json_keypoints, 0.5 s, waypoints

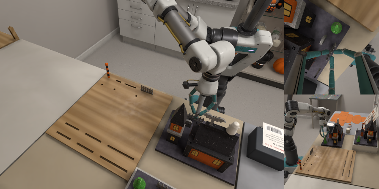R 468 -189 59, 6 3 -100, -97 24 -6, 16, tips 0 -15 199, 12 7 198, -12 8 199. Base. Camera 944 -337 651, -66 -14 -74, -22 98 1
{"arm": {"points": [460.7, -192.6, 178.8, 485.9, -193.6, 60.1, 451.0, -185.0, 58.1], "thumb": [0.0, -15.5, 198.6], "index": [11.9, 7.1, 198.4], "middle": [-11.7, 7.5, 198.5]}, "base": [0.0, 0.0, 0.000]}

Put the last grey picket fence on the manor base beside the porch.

{"arm": {"points": [437.4, -237.6, 241.0, 466.1, -239.5, 122.5, 424.4, -229.2, 120.0], "thumb": [0.0, -17.3, 198.7], "index": [15.8, 8.6, 199.2], "middle": [-14.7, 8.5, 199.0]}, "base": [0.1, 0.1, 0.001]}
